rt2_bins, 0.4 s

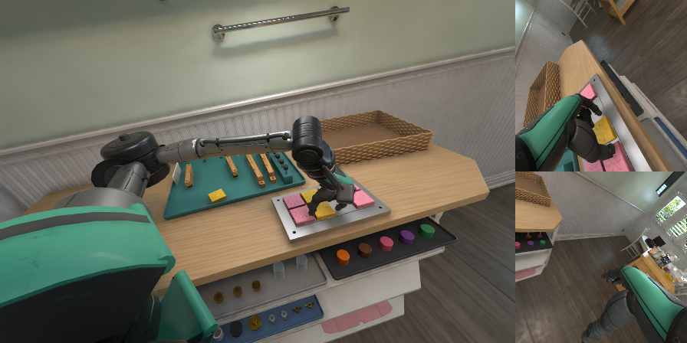R 444 -358 293, 0 0 -100, 100 0 0, 96, tips 15 -12 123, 21 106 124, 4 106 125, -13 107 122, -28 104 102. L 462 242 47, -8 28 -96, -88 43 19, 39, tips 15 -10 125, 15 -85 126, 6 -44 73, -10 -41 64, -22 -39 57. Base. Head 48 25. Camera 148 69 395, 51 68 -54, 73 -66 -14

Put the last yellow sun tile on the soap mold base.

0 128 128 128 128 128 128 0 128 128 128 128 128 128 128 128 128 128 128 128 128 128 128 116 156 146 121 126 134 157 129 127 128 128 129 128 128 128 129 128 128 128 128 128 129 128 128 128 128 128
